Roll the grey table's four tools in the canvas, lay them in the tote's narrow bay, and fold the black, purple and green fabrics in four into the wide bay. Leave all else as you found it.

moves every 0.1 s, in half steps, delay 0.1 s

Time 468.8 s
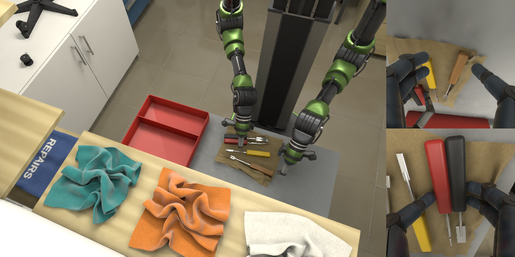C561 R531787397500600500511500599041t500471644i512529646m488529646e521712498 L568771362484598506472501404059t500539646i512462647m488462647e632713446

Rt500516495i500487497m500487497
Rt500513497i500489498m500488498
Rt500511498m500489498
Rt500518495i500485496m500484496
Rt500521493i500482495m500482495
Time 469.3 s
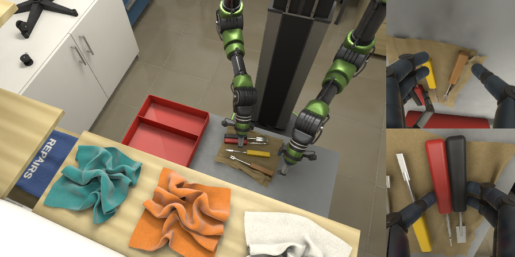C561 R531787397500600500511500599039t500472644i512528646m488528646e521712498 L568771362484598506472501404059t500539646i512462647m488462647e632713446

Rt500522492i500482495m500481495
Ri500481495
Rt500522493
hold
